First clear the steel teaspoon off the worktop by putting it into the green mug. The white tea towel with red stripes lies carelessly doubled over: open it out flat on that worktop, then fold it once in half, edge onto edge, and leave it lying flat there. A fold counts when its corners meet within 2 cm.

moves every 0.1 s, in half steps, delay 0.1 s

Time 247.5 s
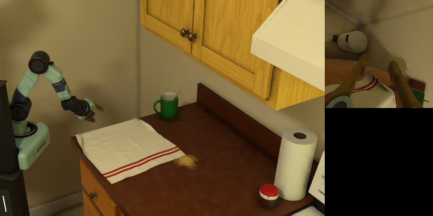C530 R433765696535562570563429532045e388684653

R471452513501500498525
R472422511
R486404506500498500500
R499406497497494496500
R507422490494490490515
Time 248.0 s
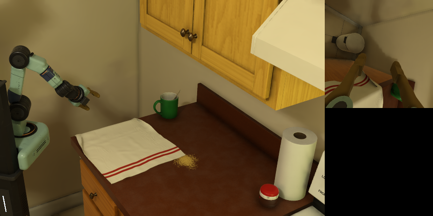C530 R428747698535562570562429533068e371678652

R516456477483478480500
R523488467475464470500
R528506461469458463500
R530510457468456462504
R528512456466456461500
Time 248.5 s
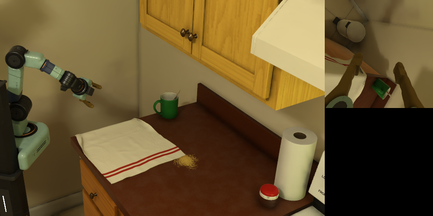C530 R433740690532568566530427561075e368678652

R528512456466456461500
R528510456465454463500
R529510454464454464504
R529510454463452466500
R528510456463452466500
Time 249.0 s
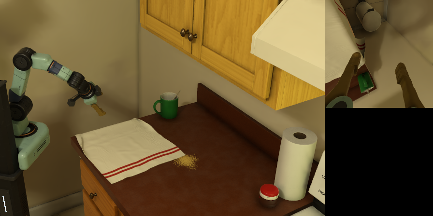C530 R441743678530577557475449582080e375679650

R528512456464452469500
R528512456463452471504
R531510455462452472500
R532510453462450472500
R530510452461450474500
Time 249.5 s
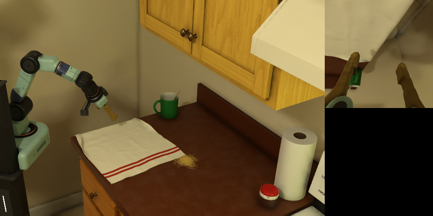C530 R449746665529585543429490570084e383681648

R529510454461450476504
R529510454461448479500
R530510452461448480500
R530510452460448482500
R530510452459448484505
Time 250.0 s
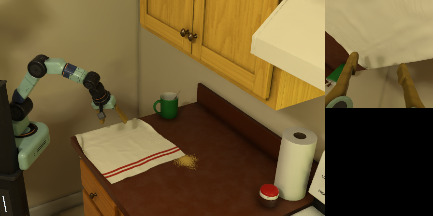C530 R457749653531592526406524525088e389685647

R530510452458448486500
R530510452459448489500
R533510452457448492500
R533510452456448494504
R531510451455448496500
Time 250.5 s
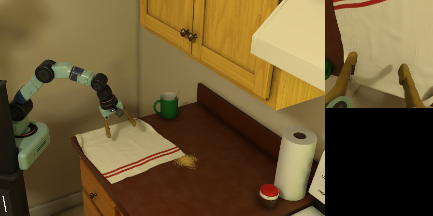C530 R466752639532594505412532466096e396689645

R531510451456448498500
R531510451454448502500
R530512452455452505503
R525520463464462505500
R520532474474472503500
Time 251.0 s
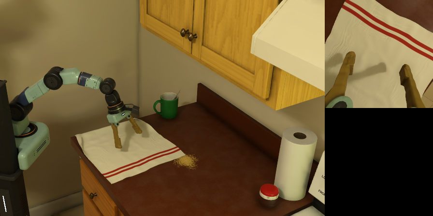C530 R474755626534593483439508421100e403696645

R511540487486486502500
R504540497496496500500
R500526500
hold
hold
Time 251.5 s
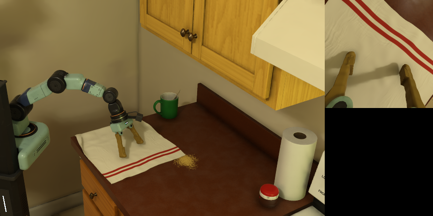C530 R476763624534591478447500415100e406700645

R500500500500500500500
hold
R500502500
R500504500
R500504500
R498504504
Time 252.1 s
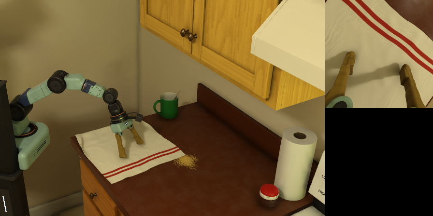C530 R476764624534591478447500415100e406700645

R491504518
R485504535
R480504546500502500500
R477506551
R476506553
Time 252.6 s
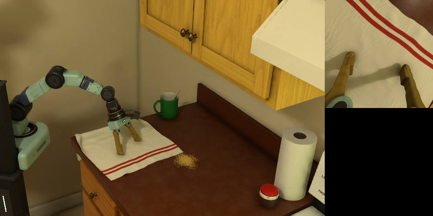C530 R472765631535591478446500416100e404696648

R479506552
R481506547
R484506537501502503500
R491506522
hold
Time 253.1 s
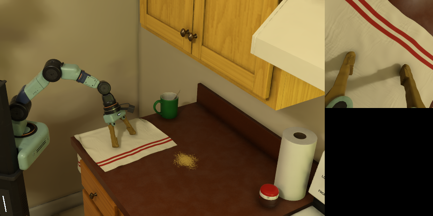C530 R467765643535591477445500416100e400692653

hold
hold
hold
R500504500500500500500
hold
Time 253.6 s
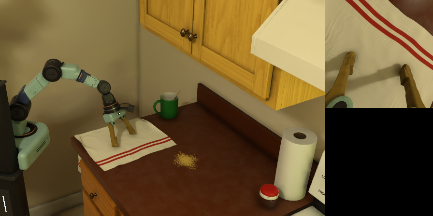C530 R467765643534591478445500416100e400692654

hold
hold
hold
hold
hold
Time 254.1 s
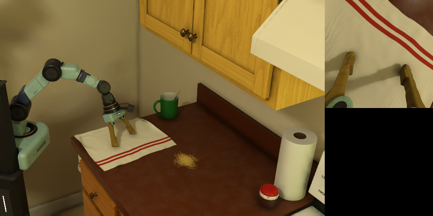C530 R467765643534591477445500416100e400692654

hold
hold
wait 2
R504506496
R512504481
R522504464
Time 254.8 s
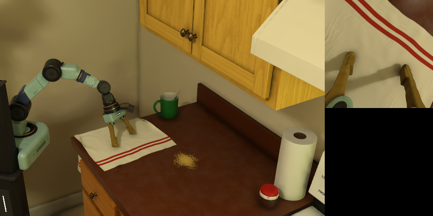C530 R467765643534591478445500416100e400692654

R528504452
R531506446502502501500
R531506446
R531504446500502500500
R532504444
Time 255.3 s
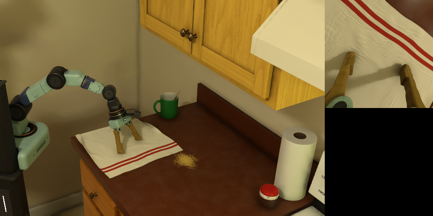C530 R474765631533592478445500417100e405697648

R533504443497502496500
R530504444495502493500
R530504444494500490500
R532504444493500488500
R533504443489502486500
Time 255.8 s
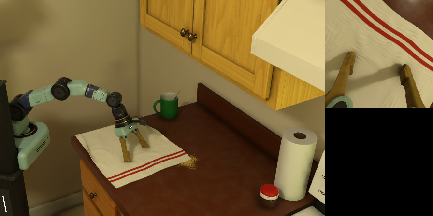C530 R482765616538589475444500417100e410706642

R534504441488502483500
R533504443487502480500
R533504443486502479500
R534504441484500479500
R534504441483500476500
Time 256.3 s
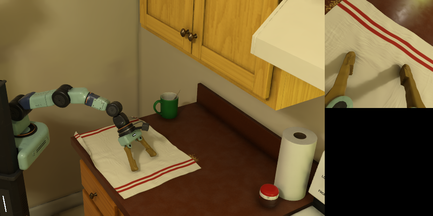C530 R490764602551578464443500418100e412711638

R532504444483502476500
R527504451484502479500
R522504460487502482500
R514504476
R506506487497500496500
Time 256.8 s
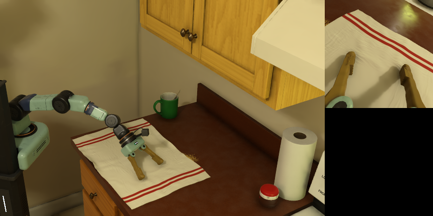C530 R496763590564562454442500419100e412716634

hold
hold
hold
R500478500501500503500
R494456508504500506500
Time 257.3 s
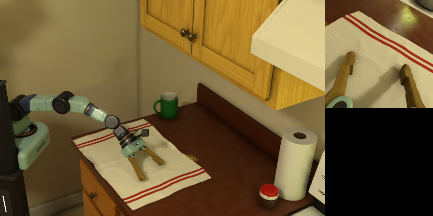C530 R497763590564562454442500419100e412716634

R476458539510500516500
R455474574517500529500
R443488592523494538500
R443500597528488543500
R456516579525486535500
